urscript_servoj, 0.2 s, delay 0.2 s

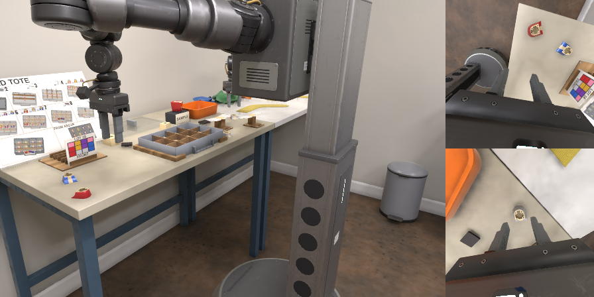R joints 95 52 -116 89 -68 3 -20, 522 -444 73, 0 0 -100, -55 -83 0, 46. L joints 113 73 -119 133 -80 0 58, 349 434 152, 0 0 -100, 100 -1 0, 46. Torso joints 752. Base. Camera -394 970 425, 54 -77 -33, -82 -57 1
servoj([1.6519, 0.9045, -2.0189, 1.5486, -1.1903, 0.0580, -0.3420]) # right
rq_move(150) # right
servoj([1.9737, 1.2671, -2.0818, 2.3221, -1.4005, 0.0015, 1.0133]) # left
rq_move(149) # left
set_torso([0.752])
set_base([0.000, 0.000, 0.0000])

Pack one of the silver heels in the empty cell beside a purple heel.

servoj([1.6356, 0.9048, -2.0196, 1.5445, -1.1742, 0.0488, -0.3458]) # right
